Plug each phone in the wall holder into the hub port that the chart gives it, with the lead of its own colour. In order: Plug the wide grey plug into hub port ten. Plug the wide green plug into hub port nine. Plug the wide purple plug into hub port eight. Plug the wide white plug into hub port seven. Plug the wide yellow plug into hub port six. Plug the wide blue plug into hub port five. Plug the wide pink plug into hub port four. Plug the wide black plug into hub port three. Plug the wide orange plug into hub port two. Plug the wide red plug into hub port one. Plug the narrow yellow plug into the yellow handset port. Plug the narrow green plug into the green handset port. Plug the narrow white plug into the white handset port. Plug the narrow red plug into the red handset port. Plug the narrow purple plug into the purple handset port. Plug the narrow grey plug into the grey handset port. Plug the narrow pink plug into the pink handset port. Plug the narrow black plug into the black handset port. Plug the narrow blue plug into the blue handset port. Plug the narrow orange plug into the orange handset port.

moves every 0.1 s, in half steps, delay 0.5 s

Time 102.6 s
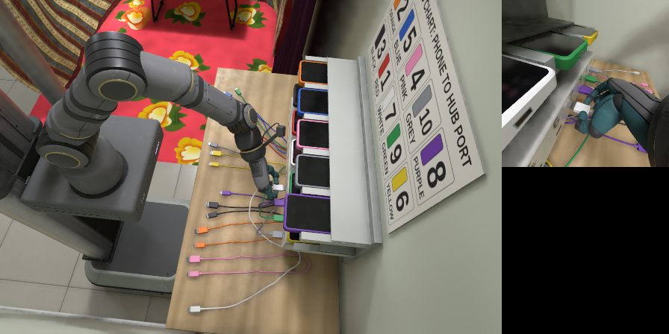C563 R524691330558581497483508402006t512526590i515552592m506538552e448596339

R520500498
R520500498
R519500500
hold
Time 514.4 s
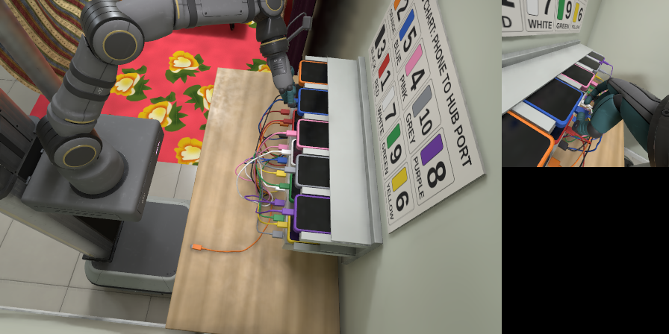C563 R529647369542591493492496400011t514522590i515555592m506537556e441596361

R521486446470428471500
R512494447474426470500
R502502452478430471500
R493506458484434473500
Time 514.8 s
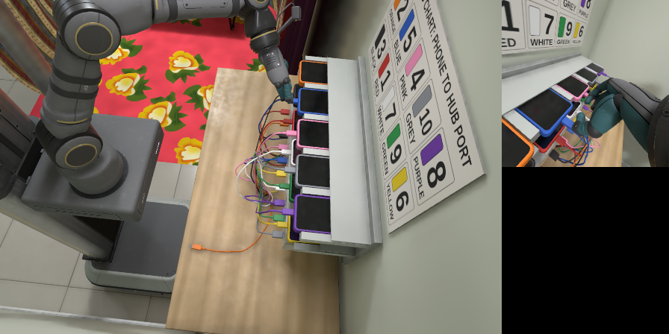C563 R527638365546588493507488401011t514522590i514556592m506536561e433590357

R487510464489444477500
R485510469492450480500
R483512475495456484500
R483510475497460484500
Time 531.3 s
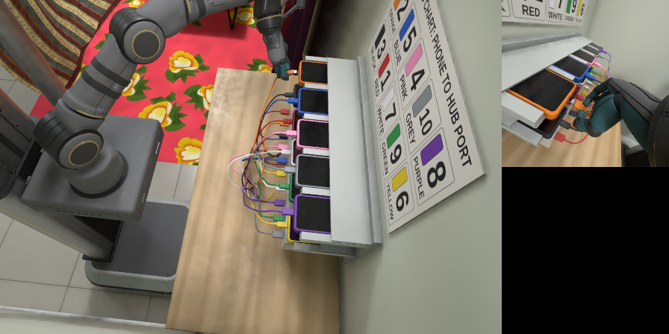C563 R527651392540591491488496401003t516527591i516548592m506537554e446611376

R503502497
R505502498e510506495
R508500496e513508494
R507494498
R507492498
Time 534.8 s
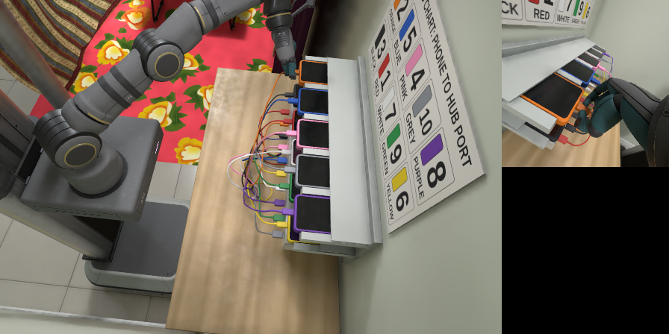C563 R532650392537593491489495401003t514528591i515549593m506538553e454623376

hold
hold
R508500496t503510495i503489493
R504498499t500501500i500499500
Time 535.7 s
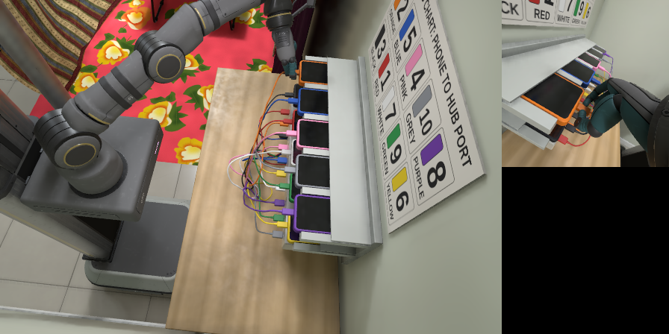C563 R532650392537593491489495401003t514528591i516549593m506538553e455624376

R484490499500506487500t500498500i499505499m500500505
R477492499501510484500m500500505
R473494497501510484500m500500505
R482496496502508488500m500500504
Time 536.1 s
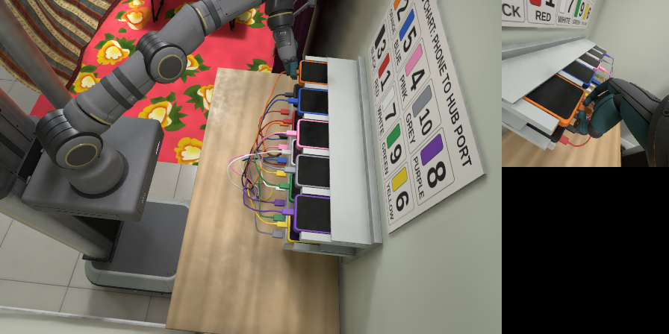C563 R532649392537593491489495401006t514526591i515551593m506538553e455624376

Rm500499504
Rt501500500
hold
hold
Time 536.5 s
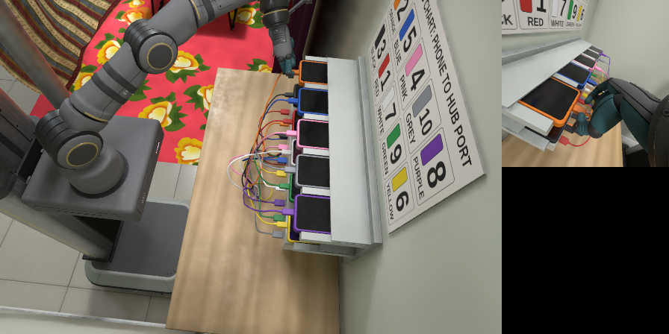C563 R530647392542590490485496401012t514523591i514556592m506537558e451617376

hold
R503502499
R507508498
R511512499
R513514498
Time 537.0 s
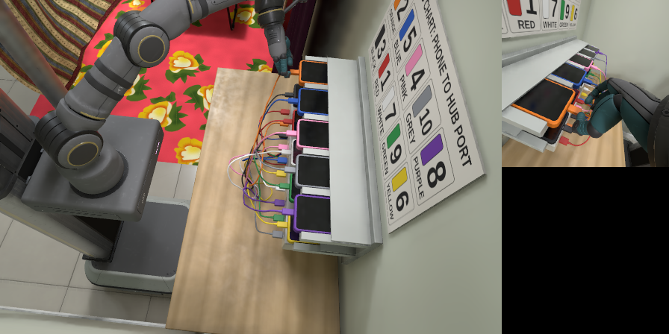C563 R528647392546588489482497402011t515523591i514557592m506536562e448612375

R511512498
R510512497
R507508498
hold
hold
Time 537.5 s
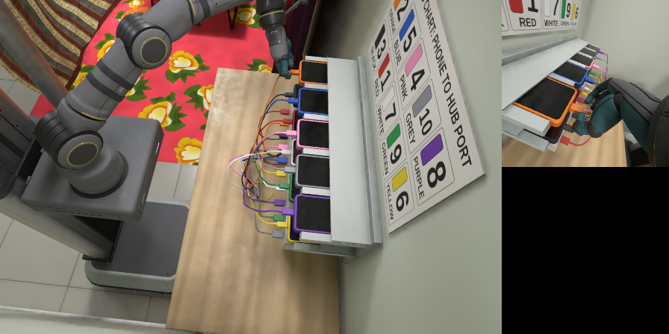C563 R529648392546588489482497402011t515523591i514557592m506536562e448614375

hold
hold
hold
R499500497
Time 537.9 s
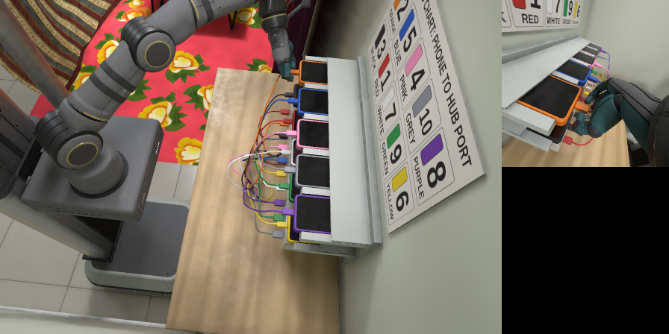C563 R531650392546588489482497402011t515523591i514557592m506536562e450616376

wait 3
Rt500503500i500497500
Rt500505500i501494500
hold
Ri501494500
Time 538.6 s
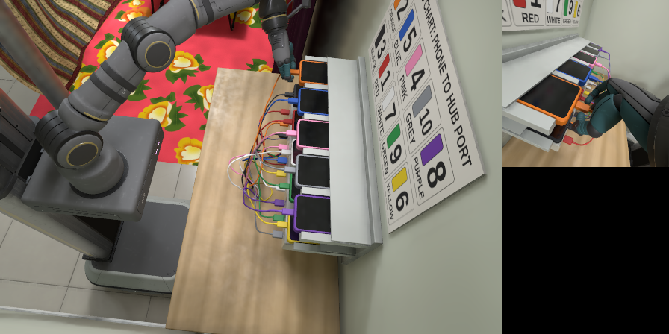C563 R531651392546588489482497402011t515523591i514557592m506536562e450616376

Ri501494500
Rt500497499i500499499
Rt500503497i501494496m500500499
Rt501511494i502489492m500500497
Rt502516492i503484489
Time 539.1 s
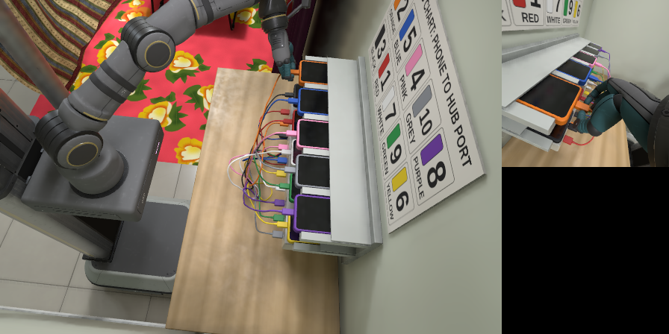C563 R531651392546588489482497402005t515526591i515552592m506536562e450616376

R499498497t502514493i503486491m500500497
Rt502515492i503484490m500500497
hold
Ri503484490m500500497
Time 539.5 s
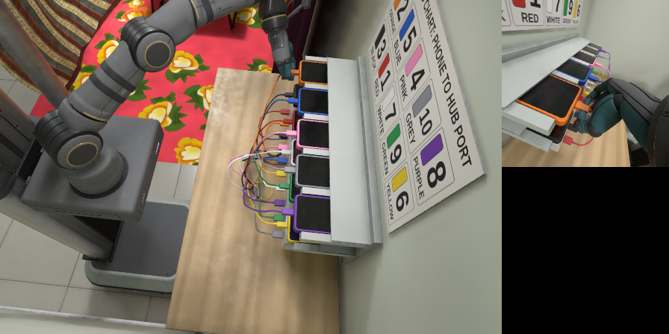C563 R531651392546588489482497402004t515526590i515550592m506536562e450616376

hold
hold
R501498496t502516491m500500498
hold
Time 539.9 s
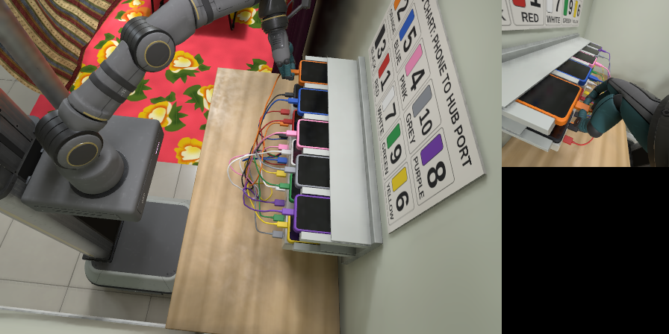C563 R531651392546588489482497402002t515528590i516548591m506536558e450616376

R503498497
R505498498m500501499
R508498496
R508500494
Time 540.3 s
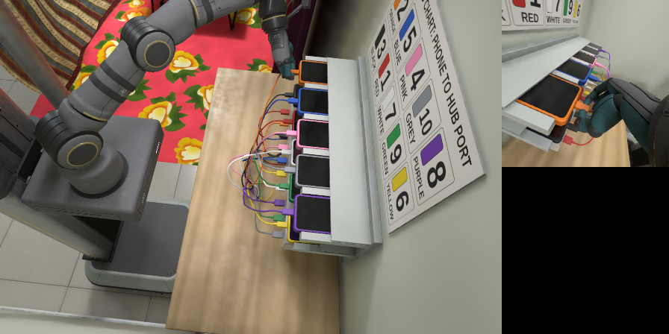C563 R531651392546588489482497402002t515528590i516548591m506536555e450616376

R510500495
R511500498
hold
R510500497
hold
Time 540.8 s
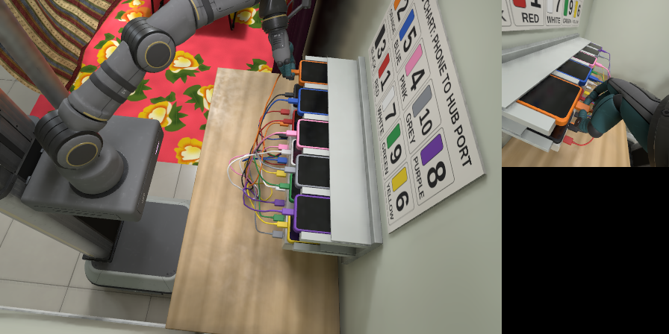C563 R531650392546588489482497402002t514528590i515548591m506537554e450616376

hold
R505498498t503508496i502491495
R503496499t501500500i500499500
R503494499t500499500i500501500
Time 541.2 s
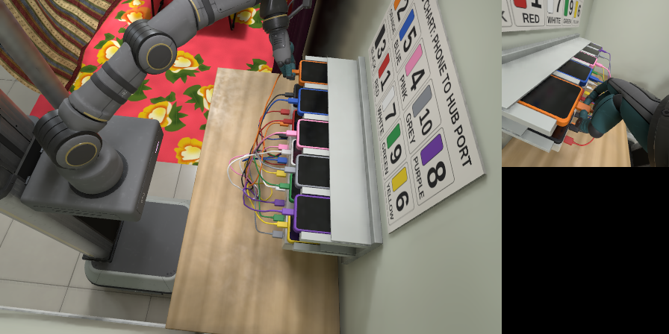C563 R531650392546588489482497402001t512529589i515548591m506537553e451618376

Rt500498500
R501492498t500498499i500501499
R496488499t500497500i500502499
R490482499t500497500
R481478500t500499501
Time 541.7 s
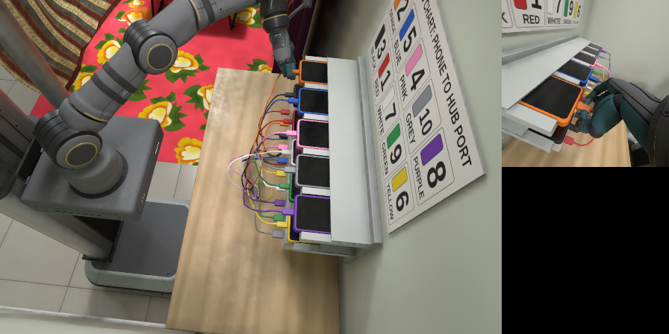C563 R532650392546588489482497402003t512528590i515549592m506537553e451618376

R461474503t501500500i499502500m500499504
R442476508501500498500t502501500m500499506
R428494511498500487500t502501500m500499506
R425522514494500475500m499500505
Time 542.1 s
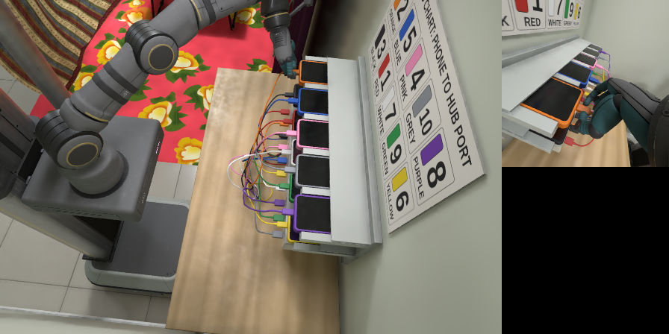C563 R532649392546588489482497402007t512525589i515551591m506537553e451618376

R433556515493500459500t501500501
R449580514495500452500m500501502e439474517
R463590510499500449500
R475588504501500454500m500500501
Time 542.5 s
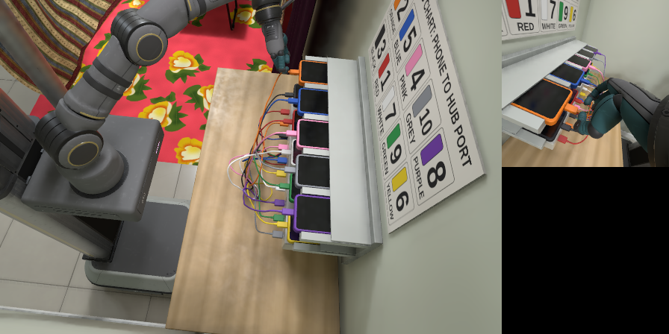C563 R525645394547588490482498402007t513525590i515553591m506536558e447611375

R491576497503500467500
R506558489
R510536489
hold
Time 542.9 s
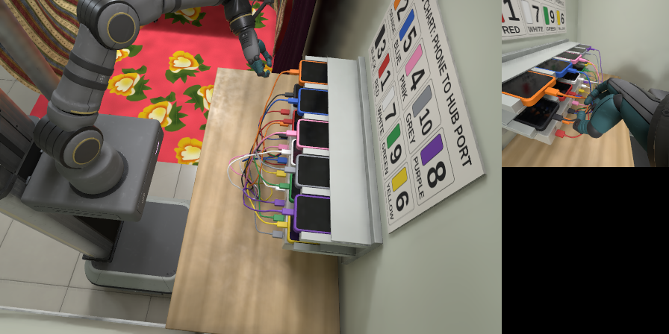C563 R516654397565575486482498402008t514525590i515554591m505536561e435602375

hold
hold
hold
R513500494499500497500
